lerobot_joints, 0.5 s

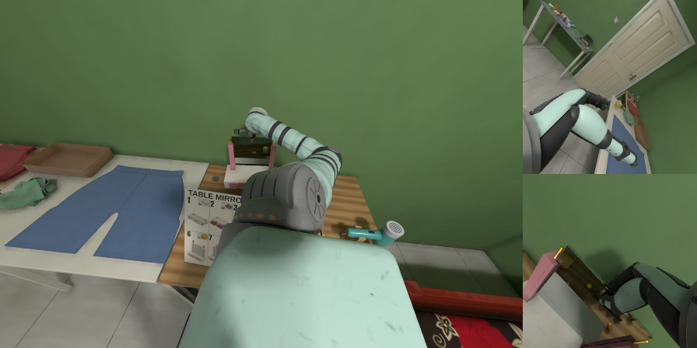R joints -36 57 45 93 56 -78 75, 172 -771 247, 3 -12 -99, 23 -97 12, 0, tips 14 33 103, 18 44 105, 3 44 104. L joints -1 24 -17 141 27 -55 131, 406 108 363, 48 -88 1, -84 -46 29, 81, tips 13 10 103, 18 -89 104, 3 -89 105. Torso joints 329. Base. Head -80 45. Camera 29 -83 722, 9 -70 -71, -98 -17 5
{"right_j1.pos": -35.6, "right_j2.pos": 56.7, "right_j3.pos": 44.6, "right_j4.pos": 92.9, "right_j5.pos": 55.5, "right_j6.pos": -77.8, "right_j7.pos": 74.9, "right_grip.pos": 0, "right_thumb_x.pos": 13.6, "right_thumb_y.pos": 33.4, "right_thumb_z.pos": 103.3, "right_index_x.pos": 17.8, "right_index_y.pos": 44.2, "right_index_z.pos": 105.0, "right_middle_x.pos": 2.7, "right_middle_y.pos": 43.9, "right_middle_z.pos": 104.4, "left_j1.pos": -0.9, "left_j2.pos": 23.6, "left_j3.pos": -17.2, "left_j4.pos": 141.0, "left_j5.pos": 26.6, "left_j6.pos": -55.5, "left_j7.pos": 131.2, "left_grip.pos": 100, "left_thumb_x.pos": 12.7, "left_thumb_y.pos": 10.3, "left_thumb_z.pos": 103.3, "left_index_x.pos": 17.8, "left_index_y.pos": -89.0, "left_index_z.pos": 104.3, "left_middle_x.pos": 3.4, "left_middle_y.pos": -89.5, "left_middle_z.pos": 105.3, "t1.pos": 328.8, "forward.pos": 0.0, "left.pos": 0.0, "turn_left.pos": 0.0, "pan.pos": -80.0, "tilt.pos": 44.5}

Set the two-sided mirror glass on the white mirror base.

{"right_j1.pos": -32.8, "right_j2.pos": 53.8, "right_j3.pos": 40.0, "right_j4.pos": 90.0, "right_j5.pos": 49.7, "right_j6.pos": -72.5, "right_j7.pos": 73.8, "right_grip.pos": 0, "right_thumb_x.pos": 17.7, "right_thumb_y.pos": 68.5, "right_thumb_z.pos": 80.3, "right_index_x.pos": 14.8, "right_index_y.pos": 16.4, "right_index_z.pos": 86.6, "right_middle_x.pos": 4.6, "right_middle_y.pos": 29.6, "right_middle_z.pos": 95.4, "left_j1.pos": -1.0, "left_j2.pos": 23.7, "left_j3.pos": -17.2, "left_j4.pos": 141.0, "left_j5.pos": 26.6, "left_j6.pos": -55.4, "left_j7.pos": 131.2, "left_grip.pos": 100, "left_thumb_x.pos": 12.7, "left_thumb_y.pos": 10.2, "left_thumb_z.pos": 103.3, "left_index_x.pos": 17.8, "left_index_y.pos": -89.0, "left_index_z.pos": 104.3, "left_middle_x.pos": 3.4, "left_middle_y.pos": -89.4, "left_middle_z.pos": 105.3, "t1.pos": 328.9, "forward.pos": 0.2, "left.pos": 0.1, "turn_left.pos": 0.0, "pan.pos": -79.9, "tilt.pos": 44.5}
